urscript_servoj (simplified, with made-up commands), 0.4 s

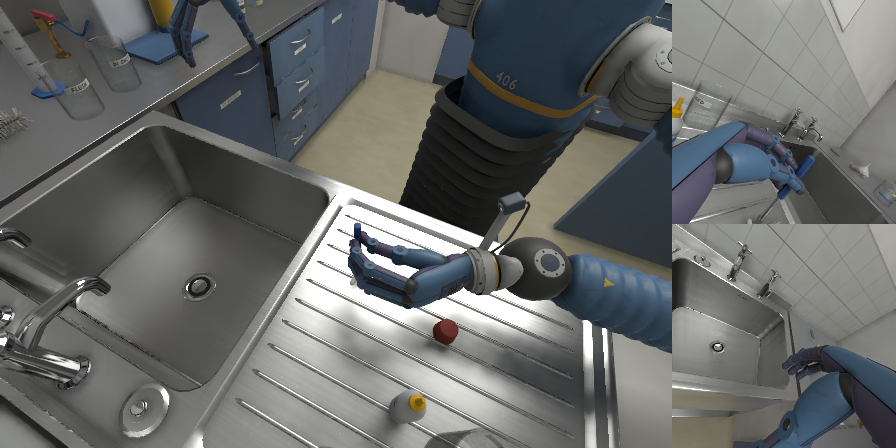R joints 100 61 -70 117 -110 87 -127, 700 -310 448, 0 0 -100, 100 0 0, 116, tips 15 -27 139, 23 111 142, 6 111 142, -11 112 137. L joints 69 71 -67 128 8 -24 153, 700 191 377, 35 -92 -18, -94 -34 -5, 7, tips 14 -30 144, 23 -53 142, 6 -51 142, -10 -47 138. Torso joints 223. Camera 881 360 748, -36 -47 -80, -83 55 5
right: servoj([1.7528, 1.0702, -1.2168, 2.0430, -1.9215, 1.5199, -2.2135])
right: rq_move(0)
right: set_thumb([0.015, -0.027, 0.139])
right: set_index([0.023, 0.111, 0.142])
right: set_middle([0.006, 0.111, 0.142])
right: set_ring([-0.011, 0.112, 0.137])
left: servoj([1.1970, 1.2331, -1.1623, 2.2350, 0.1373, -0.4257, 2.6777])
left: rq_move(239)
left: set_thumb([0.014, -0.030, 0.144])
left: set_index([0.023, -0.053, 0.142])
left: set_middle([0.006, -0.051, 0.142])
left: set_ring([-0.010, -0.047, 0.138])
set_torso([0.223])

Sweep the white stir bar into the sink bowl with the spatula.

left: servoj([1.2109, 1.1693, -1.1658, 2.2113, 0.1540, -0.4661, 2.6464])
left: rq_move(255)
left: set_thumb([0.016, -0.050, 0.142])
left: set_index([0.021, -0.044, 0.138])
left: set_middle([0.005, -0.042, 0.137])
left: set_ring([-0.011, -0.046, 0.136])
